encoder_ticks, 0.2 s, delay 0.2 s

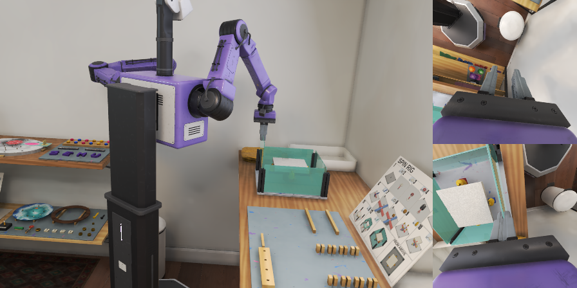R joints 155 -10 0 116 26 -46 -30, 454 -215 220, 0 0 -100, -58 81 0, 2. L joints 153 84 39 124 -38 -119 34, 393 351 293, 0 0 -100, 71 71 0, 33. Torso joints 806. Base. Camera -941 -1072 666, 75 60 -29, 64 -77 5
3812,1934,2051,3362,2345,1521,1710,2,3791,2998,2492,3458,1615,690,2431,33,806,0,0,2048

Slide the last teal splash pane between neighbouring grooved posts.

3741,1934,2051,3359,2330,1601,1683,0,3791,2997,2492,3458,1615,691,2430,33,806,0,0,2048
